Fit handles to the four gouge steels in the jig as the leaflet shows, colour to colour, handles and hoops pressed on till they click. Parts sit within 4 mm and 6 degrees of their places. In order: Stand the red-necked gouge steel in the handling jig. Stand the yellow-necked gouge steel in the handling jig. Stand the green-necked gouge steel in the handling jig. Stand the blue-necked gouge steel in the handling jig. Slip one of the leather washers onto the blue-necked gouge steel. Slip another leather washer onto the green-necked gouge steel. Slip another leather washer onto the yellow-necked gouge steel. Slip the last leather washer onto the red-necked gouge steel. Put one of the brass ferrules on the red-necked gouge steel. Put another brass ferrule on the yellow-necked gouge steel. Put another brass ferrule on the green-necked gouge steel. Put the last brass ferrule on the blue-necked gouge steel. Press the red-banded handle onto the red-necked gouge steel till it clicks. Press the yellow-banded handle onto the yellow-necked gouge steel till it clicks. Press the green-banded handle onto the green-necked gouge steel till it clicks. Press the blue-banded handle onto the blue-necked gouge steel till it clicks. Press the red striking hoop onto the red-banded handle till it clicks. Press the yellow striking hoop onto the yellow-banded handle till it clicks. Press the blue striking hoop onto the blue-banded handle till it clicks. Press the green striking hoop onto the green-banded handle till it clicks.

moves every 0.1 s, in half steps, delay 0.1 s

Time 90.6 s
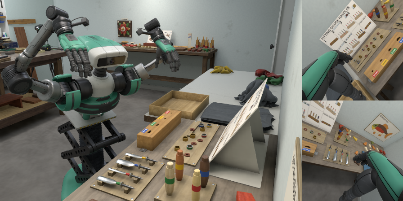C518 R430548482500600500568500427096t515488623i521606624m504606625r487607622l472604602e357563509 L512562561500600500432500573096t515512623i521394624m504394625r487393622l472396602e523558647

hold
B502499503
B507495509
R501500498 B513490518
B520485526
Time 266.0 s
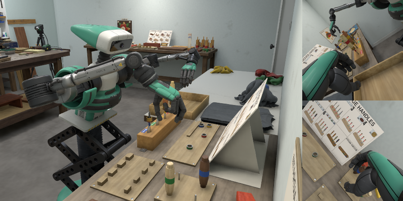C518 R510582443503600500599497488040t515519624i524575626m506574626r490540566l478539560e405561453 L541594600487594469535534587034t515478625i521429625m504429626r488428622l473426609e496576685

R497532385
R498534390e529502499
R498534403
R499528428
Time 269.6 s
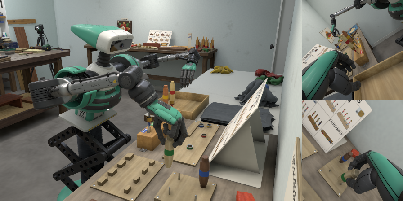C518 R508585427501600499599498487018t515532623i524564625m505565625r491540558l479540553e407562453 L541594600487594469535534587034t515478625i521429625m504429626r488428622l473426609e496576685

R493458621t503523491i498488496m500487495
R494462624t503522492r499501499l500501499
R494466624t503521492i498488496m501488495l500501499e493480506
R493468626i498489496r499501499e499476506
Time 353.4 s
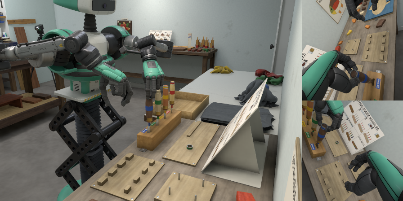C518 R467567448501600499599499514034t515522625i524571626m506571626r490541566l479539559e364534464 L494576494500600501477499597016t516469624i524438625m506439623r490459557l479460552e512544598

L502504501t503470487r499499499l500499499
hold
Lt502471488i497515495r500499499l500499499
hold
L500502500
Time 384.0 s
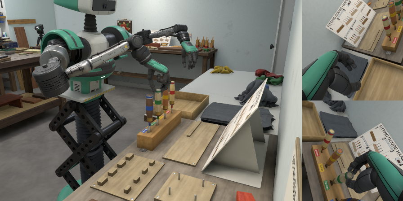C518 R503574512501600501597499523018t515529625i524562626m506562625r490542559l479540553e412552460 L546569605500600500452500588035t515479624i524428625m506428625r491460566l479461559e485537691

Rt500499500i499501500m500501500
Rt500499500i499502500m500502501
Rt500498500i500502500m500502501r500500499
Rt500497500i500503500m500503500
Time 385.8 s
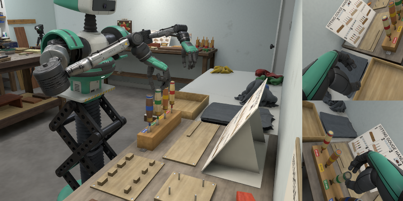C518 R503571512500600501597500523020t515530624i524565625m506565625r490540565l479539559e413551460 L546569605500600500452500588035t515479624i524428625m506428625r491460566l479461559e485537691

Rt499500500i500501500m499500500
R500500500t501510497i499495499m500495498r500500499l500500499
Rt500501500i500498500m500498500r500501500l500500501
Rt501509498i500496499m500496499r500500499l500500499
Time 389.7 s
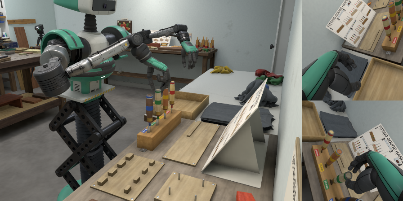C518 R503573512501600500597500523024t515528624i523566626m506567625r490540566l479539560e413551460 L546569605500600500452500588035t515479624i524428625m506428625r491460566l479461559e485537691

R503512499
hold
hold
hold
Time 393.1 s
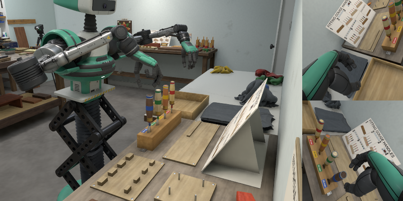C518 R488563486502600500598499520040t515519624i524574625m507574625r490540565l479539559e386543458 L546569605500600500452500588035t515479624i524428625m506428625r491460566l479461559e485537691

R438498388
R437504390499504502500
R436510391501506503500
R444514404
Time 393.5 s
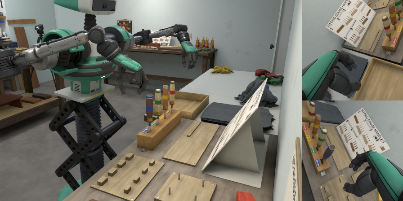C518 R475563463502600500599499516040t515519624i524574625m507574625r490540566l478539560e368537462 L546569605500600500452500588035t515479624i524428625m506428625r491460566l479461559e485537691

R458520427500502500500
R476520455
R489510480
hold
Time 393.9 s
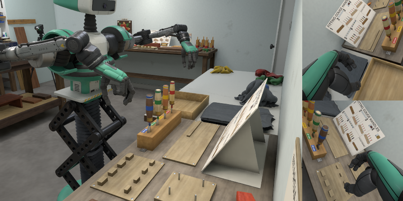C518 R467567449502600500599498515040t515519624i524574625m507574625r490540566l478539560e363534465 L546569605500600500452500588035t515479624i524428625m506428625r491460566l479461559e485537691

hold
hold
hold
hold
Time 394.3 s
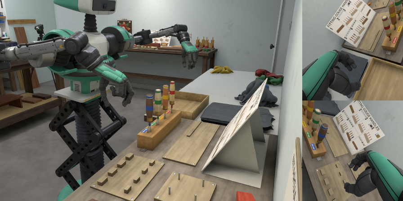C518 R467567449501600500599499515040t515519624i524574625m507574625r490540566l478539560e363534465 L546569605500600500452500588035t515479624i524428625m506428625r491460566l479461559e485537691

hold
hold
hold
hold
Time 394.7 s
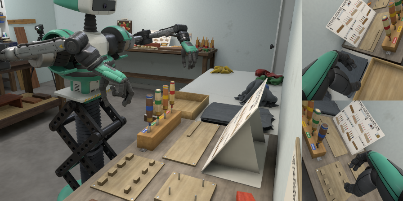C518 R467567449501600500599499515040t515519624i524574625m507574625r490540566l478539560e363534465 L546569605500600500452500588035t515479624i524428625m506428625r491460566l479461559e485537691

hold
hold
hold
hold
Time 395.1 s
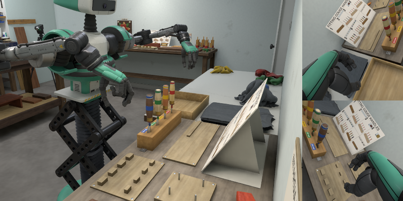C518 R467567449501600500599499515040t515519624i524574625m507574625r490540566l478539560e363534465 L546569605500600500452500588035t515479624i524428625m506428625r491460566l479461559e485537691

done
